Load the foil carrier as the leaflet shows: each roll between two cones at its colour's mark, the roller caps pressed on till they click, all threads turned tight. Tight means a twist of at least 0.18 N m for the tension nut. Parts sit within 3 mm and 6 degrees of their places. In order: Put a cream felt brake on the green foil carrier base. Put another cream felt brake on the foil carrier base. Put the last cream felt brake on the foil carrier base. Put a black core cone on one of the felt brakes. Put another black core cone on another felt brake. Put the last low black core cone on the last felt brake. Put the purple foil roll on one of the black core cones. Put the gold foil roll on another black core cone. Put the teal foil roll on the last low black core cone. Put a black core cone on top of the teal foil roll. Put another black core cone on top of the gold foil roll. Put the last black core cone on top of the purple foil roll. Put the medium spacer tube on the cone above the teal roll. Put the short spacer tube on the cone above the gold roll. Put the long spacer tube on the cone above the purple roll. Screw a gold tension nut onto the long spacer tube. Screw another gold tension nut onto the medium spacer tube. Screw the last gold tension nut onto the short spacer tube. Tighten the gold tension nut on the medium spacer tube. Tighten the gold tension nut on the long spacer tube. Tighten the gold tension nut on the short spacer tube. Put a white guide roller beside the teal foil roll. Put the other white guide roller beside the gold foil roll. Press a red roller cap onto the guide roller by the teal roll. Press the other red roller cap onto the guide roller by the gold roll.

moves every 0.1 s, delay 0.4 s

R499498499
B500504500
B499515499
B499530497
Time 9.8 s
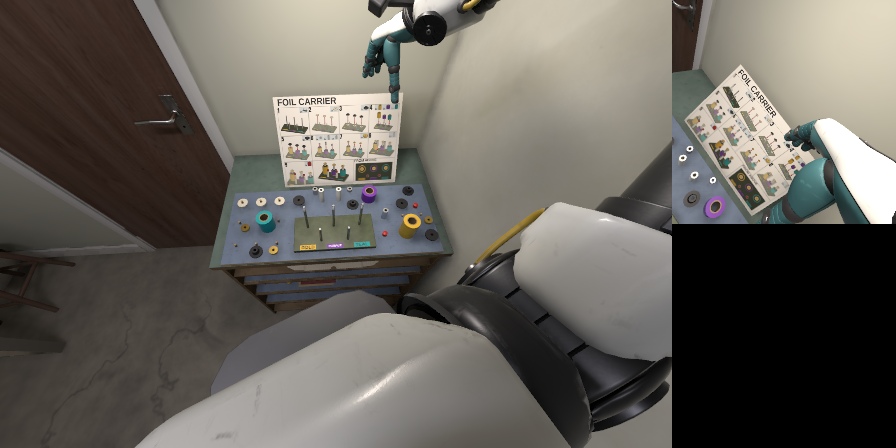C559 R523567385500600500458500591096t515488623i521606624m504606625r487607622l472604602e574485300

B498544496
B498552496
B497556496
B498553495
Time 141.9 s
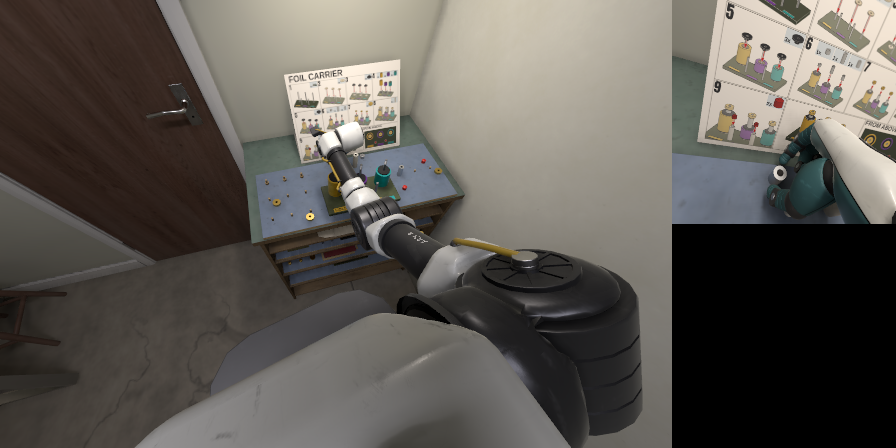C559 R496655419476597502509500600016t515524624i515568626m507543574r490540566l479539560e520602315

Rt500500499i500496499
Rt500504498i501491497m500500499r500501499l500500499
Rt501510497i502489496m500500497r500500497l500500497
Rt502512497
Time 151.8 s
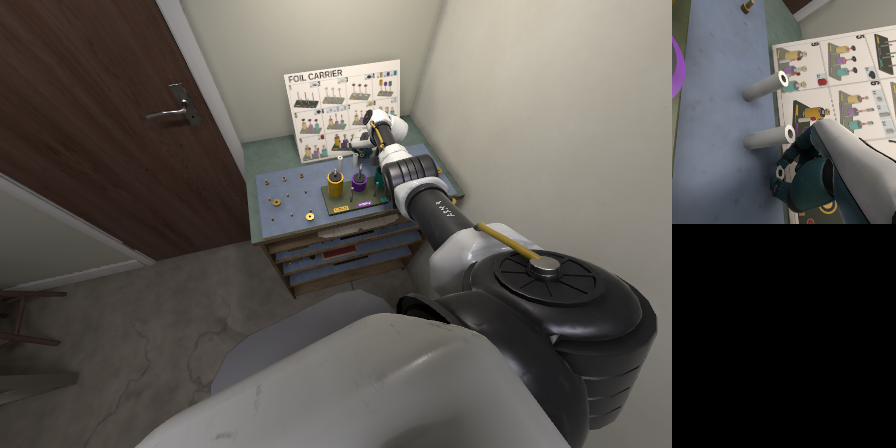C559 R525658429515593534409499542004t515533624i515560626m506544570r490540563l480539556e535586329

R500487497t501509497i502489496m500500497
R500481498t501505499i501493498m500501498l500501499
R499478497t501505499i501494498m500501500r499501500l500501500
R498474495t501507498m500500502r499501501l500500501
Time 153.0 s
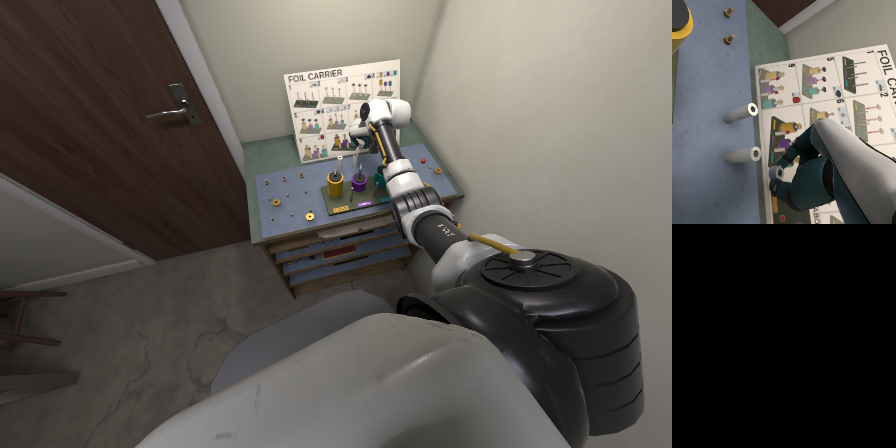C559 R521640422517593533411500545005t515533624i515561626m507544566r490542559l478541553e541601318

R475478458499504500500
R475481457499504500500t501512496
R475485458500504500500
R477491462499503500500
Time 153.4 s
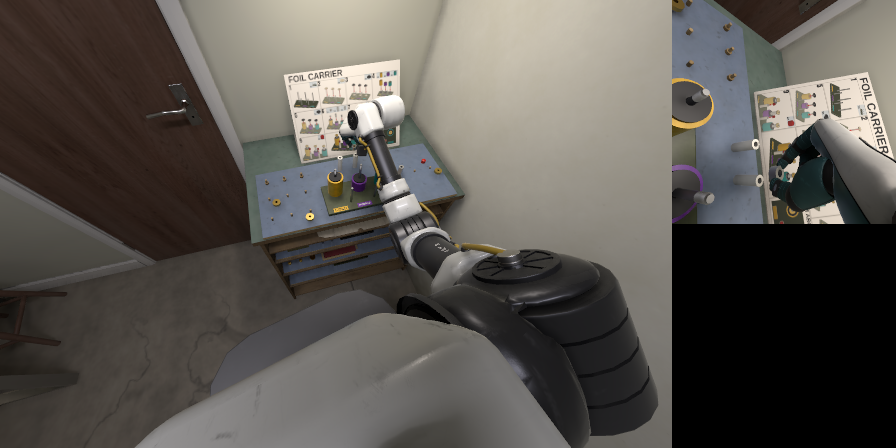C559 R513629407519592533414499550005t515533624i515560626m507545564r490543557l478542552e541610309

R481497469499502499500
R488505480
R493509490500501500500t502511497i501488496r500501499
Rt501507498i500491497
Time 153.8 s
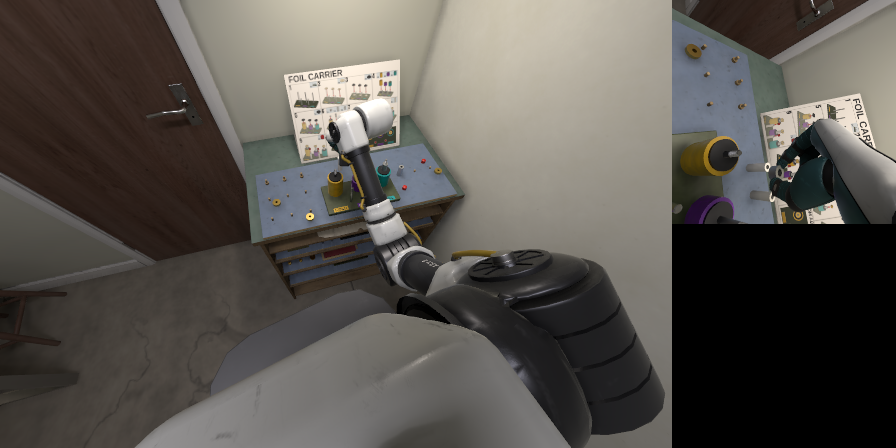C559 R503621390520593532417499555005t515533624i516560626m507545563r490543557l478542551e532617299

R499501498t501505499i500493498m500499501r500500501
Rt501507498m500499503r500499502l501499501
Ri501494498l501499502
Rr500499502
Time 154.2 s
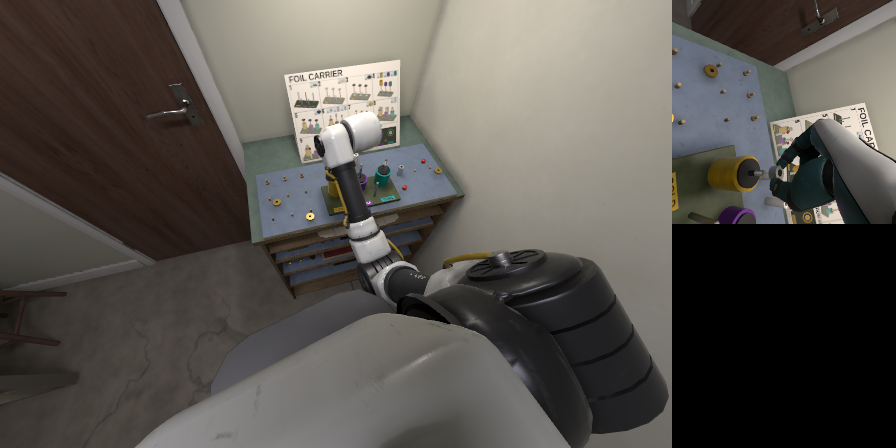C559 R498623382521593531418500557005t515533624i516560626m507545563r490543556l478542551e524620291

hold
R499499500
hold
Rm500500501l500500501
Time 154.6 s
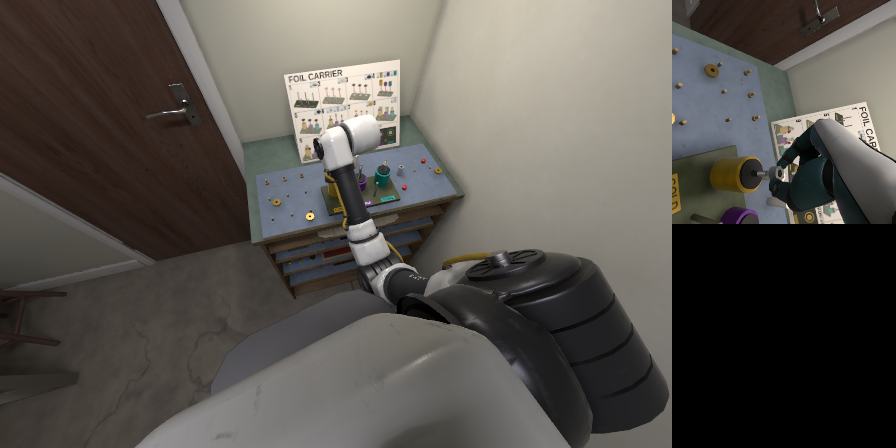C559 R498624381521593531418500557005t516532624i515561626m507544565r490542558l479541552e524620290

R499498499
hold
hold
R500500499
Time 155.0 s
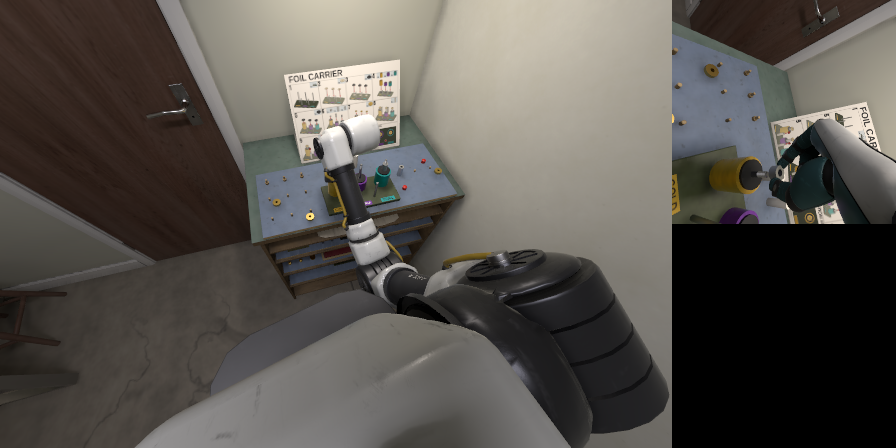C559 R498624381521593531418500557005t516533624i515561626m507544566r490542559l479541554e524620291

R501502498
R501503498
hold
R500501499
R500503499
R500507499
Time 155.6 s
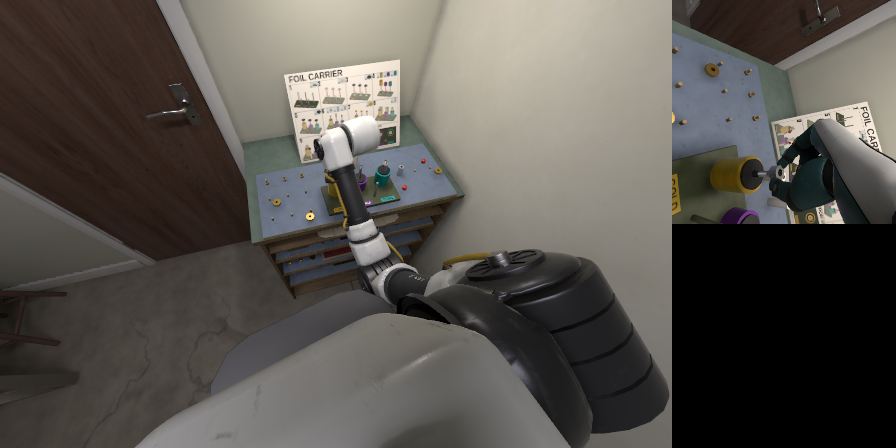C559 R498625381521593531418500557005t516533624i515561626m507544566r490542559l478541554e524620290

R499510499
R500508499496500503500
R500502500490500507500
R501497502487500509500t500506498
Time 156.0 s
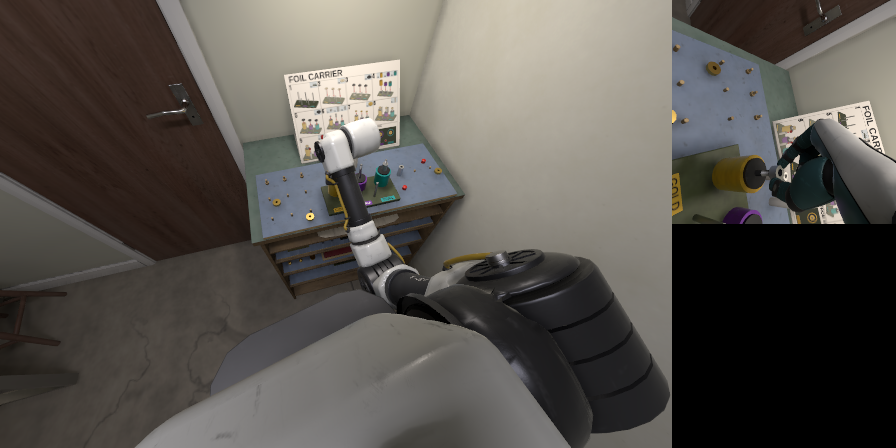C559 R498626381521593531418499557005t516533624i515561626m507544566r490542559l478541554e525621290

R502497502486500510500
R502500502486500510500
R501504501486500510500t500507498i501493498
R501507501486500510500
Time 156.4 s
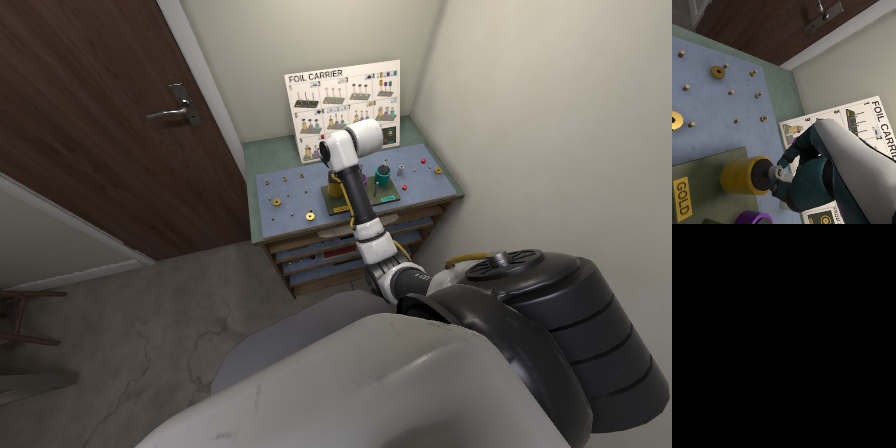C559 R498629382515596522418500557005t516533624i515561626m507544566r490542559l478541554e528621291

R501508501486500511500
R502506502485500511500t501507499
R501502502486500510500
R501499501490500507500
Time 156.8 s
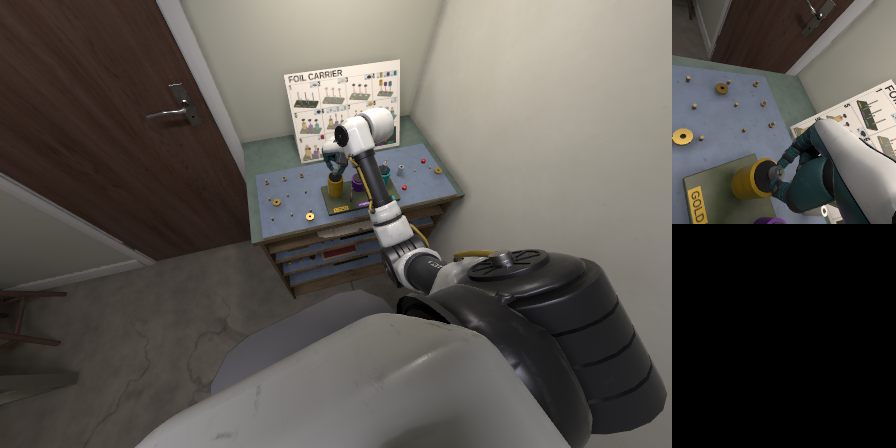C559 R498631382502600503418500557005t515533624i515561626m507544566r490542559l478541554e537617299

hold
hold
R499497498t501506498i501494499
R500495499t500503499i500497499
